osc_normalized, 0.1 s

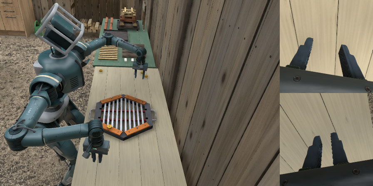R 365 -444 140, -1 1 -100, -100 -1 1, 18. L 466 385 110, 1 -1 -100, -100 6 -1, 48. Base. Camera 584 -1095 1037, -6 81 -59, 99 12 7

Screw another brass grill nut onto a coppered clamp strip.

[0.000, 0.000, 0.000, 0.000, 0.000, 0.000, 0.68, 0.034, 0.143, -0.004, -0.003, 0.001, 0.208, 0.13, 0.000, 0.000, 0.000]
